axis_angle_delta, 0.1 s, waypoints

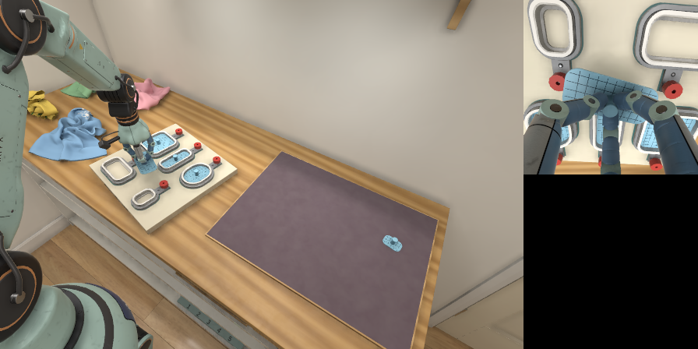R 438 262 932, 0 -1 -100, 60 80 0, 6, tips 0 -12 146, 10 6 146, -9 5 146. Base. Camera 80 -390 1551, 60 34 -72, 53 -85 4

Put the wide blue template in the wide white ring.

position: -1.4 3.3 0.0; rotation: 0.09 0.07 0.99 4.0; gripper: 1.3; thumb: 0.0 1.9 -1.1; index: -2.4 -1.5 -1.8; middle: 2.5 -1.4 -1.9
base: 0.0 0.0 0.0
